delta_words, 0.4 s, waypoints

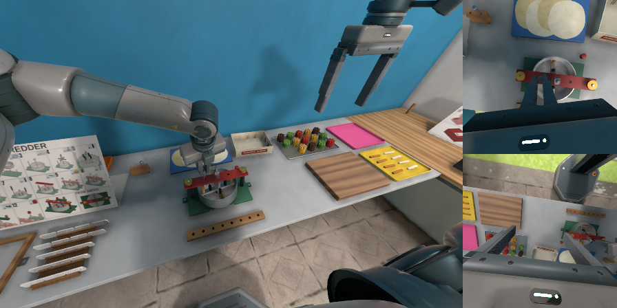R 301 179 407, 0 100 0, -96 0 -28, 128. L -105 429 390, -15 96 25, 85 -1 52, 13. Base. Camera 597, 0 67 75, 100 0 0

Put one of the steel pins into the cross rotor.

R right 0 tipaway 0 L right 1 down 38 close 13 B500500500
